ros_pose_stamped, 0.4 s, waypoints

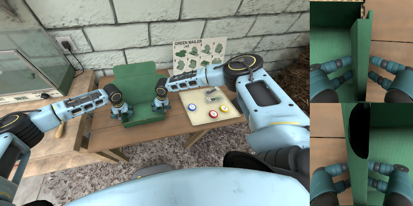R 481 -130 -2, 1 1 -100, -2 100 1, 3, tips 19 -11 107, 19 8 106, -19 8 107, -19 -11 106. L 473 109 12, 0 0 -100, -3 100 0, 32, tips 18 24 111, 19 -24 112, -19 -25 113, -19 22 111. Base. Head -12 54. Camera 122 -14 592, 57 -12 -81, -21 -98 0
right_pose: {position: {x: 0.4809, y: -0.1304, z: -0.0018}, orientation: {x: -0.008, y: 1.000, z: 0.003, w: 0.004}}
right_gripper: {position: 0.0029}
right_thumb: {thumb_x: 0.0186, thumb_y: -0.0108, thumb_z: 0.1067}
right_index: {index_x: 0.0186, index_y: 0.0082, index_z: 0.1062}
right_middle: {middle_x: -0.0186, middle_y: 0.0083, middle_z: 0.1067}
right_ring: {ring_x: -0.0186, ring_y: -0.0106, ring_z: 0.1065}
left_pose: {position: {x: 0.4733, y: 0.1086, z: 0.0121}, orientation: {x: -0.015, y: 1.000, z: -0.002, w: 0.000}}
left_gripper: {position: 0.0324}
left_thumb: {thumb_x: 0.0185, thumb_y: 0.0243, thumb_z: 0.1113}
left_index: {index_x: 0.0186, index_y: -0.0243, index_z: 0.1119}
left_middle: {middle_x: -0.0186, middle_y: -0.0249, middle_z: 0.1126}
left_ring: {ring_x: -0.0186, ring_y: 0.0223, ring_z: 0.1109}
base: {forward: 0.0000, left: 0.0000, turn_left: 0.000}
head: {pan: -0.210, tilt: 0.943}

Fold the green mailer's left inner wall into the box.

right_pose: {position: {x: 0.4803, y: -0.1324, z: -0.0116}, orientation: {x: -0.007, y: 1.000, z: 0.003, w: 0.001}}
right_gripper: {position: 0.0000}
right_thumb: {thumb_x: 0.0186, thumb_y: -0.0021, thumb_z: 0.0998}
right_index: {index_x: 0.0186, index_y: -0.0037, index_z: 0.0963}
right_middle: {middle_x: -0.0186, middle_y: -0.0039, middle_z: 0.0958}
right_ring: {ring_x: -0.0186, ring_y: 0.0027, ring_z: 0.0960}
left_pose: {position: {x: 0.4746, y: 0.1091, z: 0.0116}, orientation: {x: -0.015, y: 1.000, z: -0.006, w: 0.000}}
left_gripper: {position: 0.0129}
left_thumb: {thumb_x: 0.0184, thumb_y: 0.0148, thumb_z: 0.1052}
left_index: {index_x: 0.0186, index_y: -0.0113, index_z: 0.1030}
left_middle: {middle_x: -0.0186, middle_y: -0.0117, middle_z: 0.1034}
left_ring: {ring_x: -0.0186, ring_y: 0.0114, ring_z: 0.1035}
base: {forward: 0.0004, left: 0.0002, turn_left: 0.000}
head: {pan: -0.199, tilt: 0.931}
